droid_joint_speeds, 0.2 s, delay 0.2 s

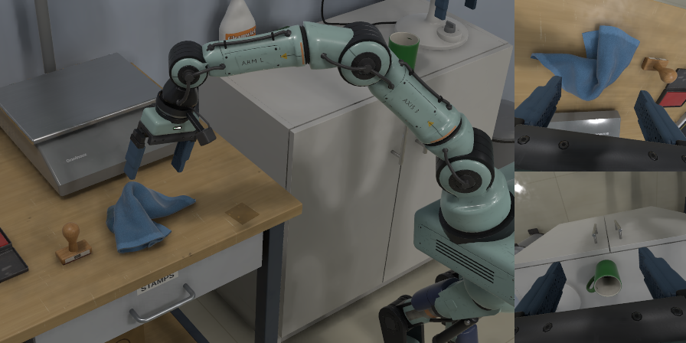R joints -24 5 -13 90 -20 81 12, 338 -216 1048, 0 0 -100, 0 100 0, 94. L joints 42 16 -17 62 2 64 -60, 246 676 1002, 15 25 -96, -1 97 26, 94. Torso joints 275. Camera -879 1295 1941, 64 -49 -60, -59 -81 3

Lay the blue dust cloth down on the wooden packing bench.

[0.00, -0.01, 0.00, 0.00, 0.00, 0.00, -0.01, 0.00, -0.01, -0.03, 0.00, 0.01, -0.02, 0.01, 0.01, 0.00, 0.000]
